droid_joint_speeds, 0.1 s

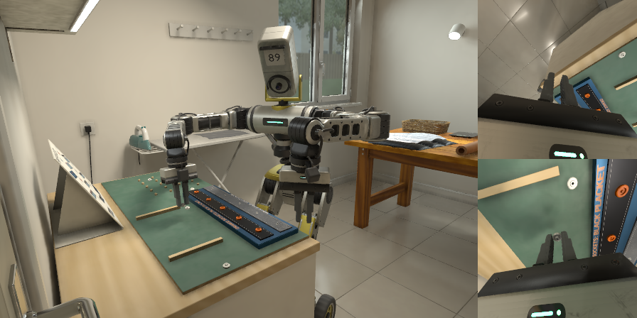R joints 90 23 -92 70 -87 82 -25, 552 -100 872, 4 11 -99, -95 32 -1, 16. L joints 97 43 -93 63 94 -94 -139, 555 335 931, 0 0 -100, 37 -93 0, 14. Torso joints 336. Base. Camera 1158 608 1245, -77 -59 -25, -60 80 -4

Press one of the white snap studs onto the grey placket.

[0.03, -0.20, 0.00, 0.51, -0.06, -0.02, 0.72, 1.00, 0.00, 0.00, 0.00, 0.01, 0.00, 0.00, 0.00, 0.88, 0.000, 0.000, 0.000, 0.00]
